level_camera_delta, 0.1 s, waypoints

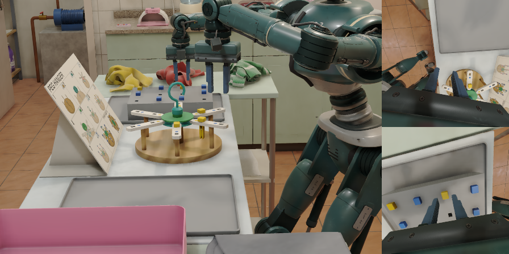R -49 587 2314, 1 100 1, 100 -1 0, 32. L 59 438 1605, 0 100 0, -95 0 30, 30. Base. Camera 697, -1 32 95, 100 3 0

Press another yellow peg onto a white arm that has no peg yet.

R500526500500499500500 L500500500500500500500 B500500500
